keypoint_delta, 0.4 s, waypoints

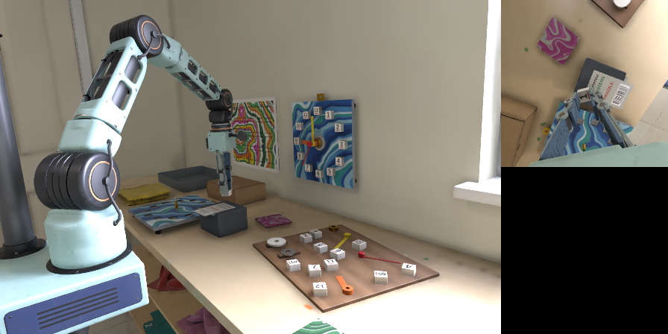R -99 270 1126, 0 100 -1, -30 -1 -95, 24. Base. Camera 404, -1 18 98, 100 7 0

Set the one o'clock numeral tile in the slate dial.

R436507599502500475499501531 B500500500
